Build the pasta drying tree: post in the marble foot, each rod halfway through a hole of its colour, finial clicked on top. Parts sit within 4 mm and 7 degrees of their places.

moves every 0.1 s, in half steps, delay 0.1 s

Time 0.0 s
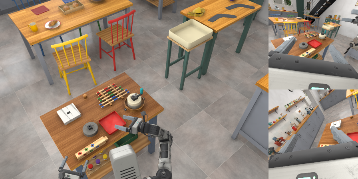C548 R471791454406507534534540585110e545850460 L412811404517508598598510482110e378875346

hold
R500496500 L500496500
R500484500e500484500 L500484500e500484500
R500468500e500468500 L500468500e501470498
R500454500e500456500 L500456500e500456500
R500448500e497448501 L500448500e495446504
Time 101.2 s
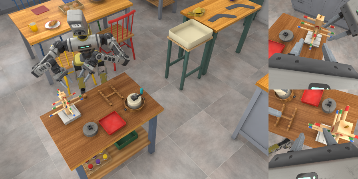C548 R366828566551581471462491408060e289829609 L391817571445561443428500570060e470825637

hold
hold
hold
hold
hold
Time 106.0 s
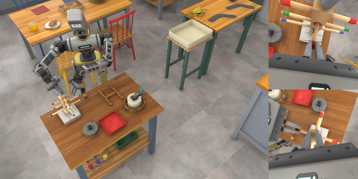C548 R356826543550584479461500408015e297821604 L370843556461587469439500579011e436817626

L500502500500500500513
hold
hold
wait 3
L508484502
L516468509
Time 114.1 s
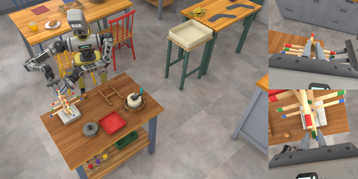C548 R337850566530587461421500439024e267828627 L353825543433554449440501580015e430819626

hold
R499502497500500500476
hold
hold
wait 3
R503502495
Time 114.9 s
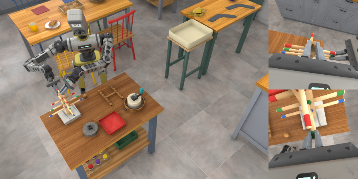C548 R337850566530587461421500439011e267828627 L353825543433554449440501580015e430819626

R506502490
R506502490
hold
R502502497500500500513
hold
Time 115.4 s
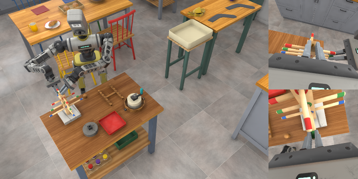C548 R338850564530587461421500439010e268829626 L353825543433554449440501580015e430819626

hold
hold
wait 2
R494484506
R488464514
R483442518
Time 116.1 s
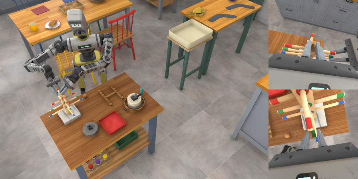C548 R338847565530587461421500439023e268828626 L353825543433554449440500580015e430819626

R484430516
R494422503
R505428491
R512448484
R513470482
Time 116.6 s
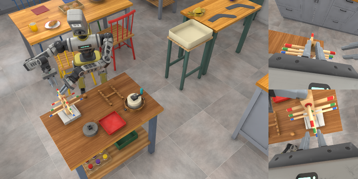C548 R336829567531587461421500439023e270823623 L353825543433554449440500580015e430819626

R508488486500498500500
hold
hold
R505516491
R509532484
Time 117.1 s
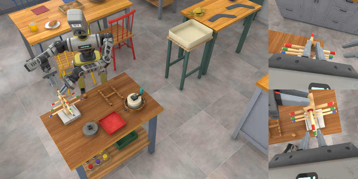C548 R338826565531587461422500438023e273822619 L353825543433554449440501580015e430819626

R512540479
R514540480
R513536482
R509530484
R504518489
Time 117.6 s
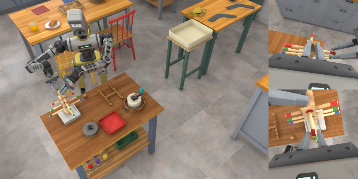C548 R341835561531587461422500438023e275825618 L353825543433554449440501580015e430819626

hold
hold
R500502500
hold
R499502497500500500476
hold
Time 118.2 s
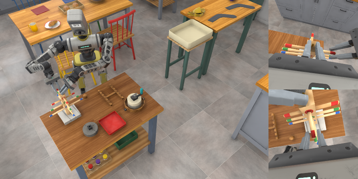C548 R341837560531587461421500438023e275826618 L353825543433554449440501580015e430819626

hold
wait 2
R502502497
R503502495
R503502495
R502502497501500498513
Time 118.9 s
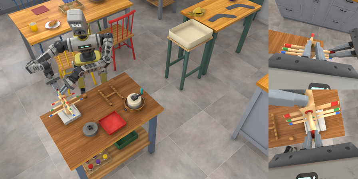C548 R342837560531587461421500438010e275826618 L353825543433554449440501580015e430819626

hold
R499502497
hold
hold
hold
R490490510 L504504500
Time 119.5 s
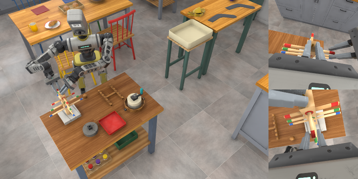C548 R342837559531587461421501438023e275826618 L353825543433554449440501580015e430819626

R479476525 L510486506
R473466540 L516466512
R474470550499498502532 L523452520500498500500
R491496557500492500500 L546464533500494500500
R512528560502486501500 L566478546500492500540
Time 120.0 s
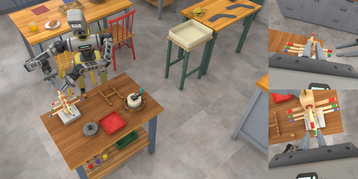C548 R337832566532587461422501438023e270824622 L356821544434556450440500580015e434816625

R532552564502480501500 L580490557501490498540e594528517
R545568567500476500500 L585496565503490499540
R554576563500472500500 L585498565503490499516
R563578554500472500500 L585498565501490498500
R571578545500472500500 L579498559500490500500
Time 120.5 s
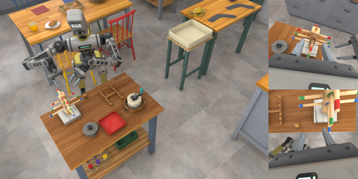C548 R345845584538587468435500424055e265827629 L377816560439557444432500574060e458822630

R574578535501472498500 L570498551502492501500
R577578526501472498500 L552500539503494499500
R579576515500474500500e550548469 L535500524501496498500
R576568508500476500500 L516500512
R568558502500480500500
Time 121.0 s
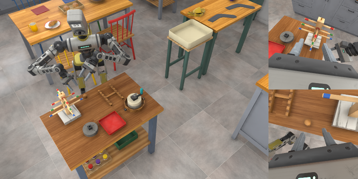C548 R365865592545587478456501410055e274839623 L393815572444557440427500569060e473825639

R551544499500486500500
R533528498500490500500
R516514500
hold
hold
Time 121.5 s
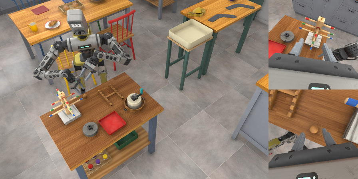C548 R377876593547587484468501405055e284846619 L393815573444557440427500569060e473825639

hold
hold
hold
R500498500
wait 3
R510522499
R519544495
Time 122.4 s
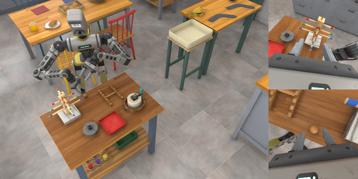C548 R377876593547587484467501406055e284846619 L393815572444557440427500569060e473825639

R519554495
R515550495
R511546497
R509538496
R505522498
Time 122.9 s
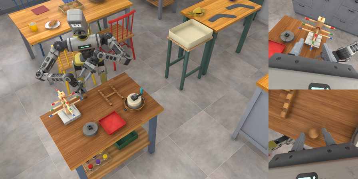C548 R382888591547587484467501405055e287851620 L393815572444557440427500569060e473825639

hold
hold
R500500500500500500460
R498500499500500500460
R498500499500500500460
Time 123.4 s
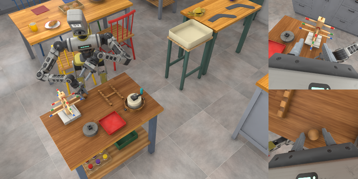C548 R382891591547587484467501406055e288853621 L393815572444557440427500569060e473825639

R500500500500500500467
hold
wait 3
R500482500
R498458499
R493434492
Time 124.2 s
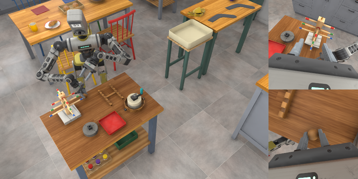C548 R382888591547587484467501406033e288852620 L393815572444557440427500569060e473825639

R487420483500502500500
R476410473500504500500
R470406464500504500500
R468406459500504500500
R467408456500504500500
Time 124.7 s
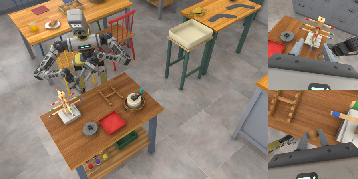C548 R377866585547587483465501406033e286843616 L393815572444557440427500569060e473825639

R465408457500506500500
R465408457500506500500
R464410454500506500500
R463412451500508500500
R460414450499510502500
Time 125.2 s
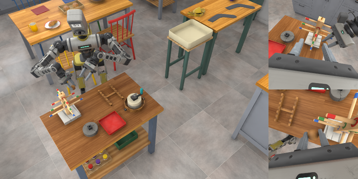C548 R367841573546587481460501408033e286831611 L393815572444557440427500569060e473825639

R457418446499512502500
R453424441500516500500
R450432437500520500500
R449448436500522500500
R451466440499522502500
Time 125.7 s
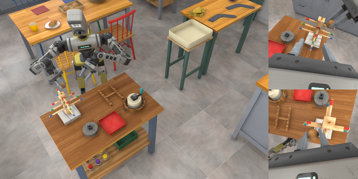C548 R355821557543587475448501415033e289820608 L393815572444557440427500569060e473825639

R462484453499520502500
R477494468500514500500
R490500485498508499500
R496500495
hold
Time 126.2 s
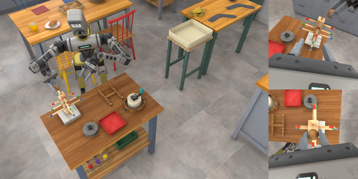C548 R348818548539587469437501422033e289816607 L393815572444557440427500569060e473825639

R500500500
hold
hold
hold
R502502501
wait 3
R513500489
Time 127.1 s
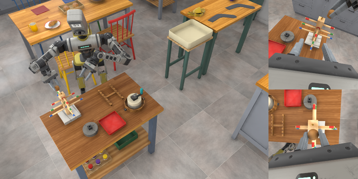C548 R348818549539587469437500422033e289816607 L393815572444557440427500569060e473825639

R529504477
R536508472
R532510472
R519514483
R508520493
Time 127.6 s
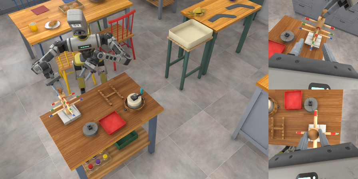C548 R355820543539587469437501422033e296815604 L393815572444557440427500569060e473825639

R501522498
R500520500
R500512500
R500504500
hold
